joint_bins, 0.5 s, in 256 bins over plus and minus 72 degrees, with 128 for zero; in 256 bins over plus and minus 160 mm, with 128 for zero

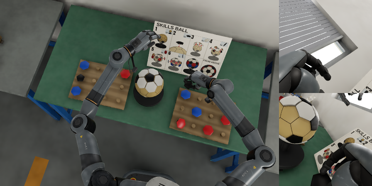R joints 62 61 -61 91 106 -39 -20, 668 -125 939, 6 27 -96, 61 75 25, 13, tips 16 26 123, 25 67 125, 6 45 63, -14 43 56. L joints 60 43 -46 59 -31 22 99, 799 88 1128, 57 -55 -61, -45 41 -79, 17, tips 17 -23 124, 26 -69 125, 6 -44 75, -13 -41 67. Torso joints 626. Base. Camera 103 66 2334, 32 5 -95, 14 -99 0

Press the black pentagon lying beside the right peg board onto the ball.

126 130 136 137 135 123 104 0 128 128 128 128 128 128 128 128 128 128 128 128 116 137 131 139 134 93 146 44 128 128 128 128 128 128 128 128 128 128 128 128 129 128 128 128
